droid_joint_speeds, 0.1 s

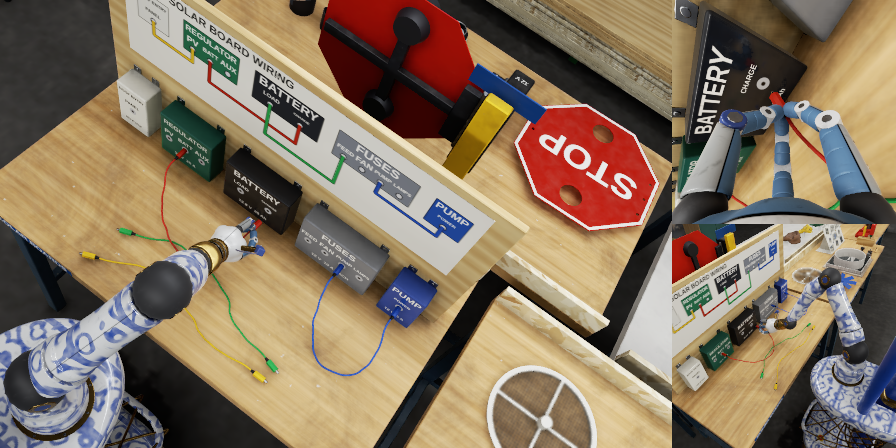R joints 35 39 31 124 7 -35 153, 635 -62 86, 83 -3 -56, -56 0 -83, 2, tips 0 -9 144, 9 2 147, -9 2 146. Torso joints 551. Base. Camera -23 -411 1523, 49 12 -86, 55 -81 21

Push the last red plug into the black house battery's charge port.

[-0.04, 0.03, -0.01, -0.05, 0.04, 0.01, -0.02, 1.00, 0.000, -0.010, 0.010, 0.007, 0.015, 0.008, -0.009, 0.004, 0.009, 0.000, 0.000, 0.000, 0.00]
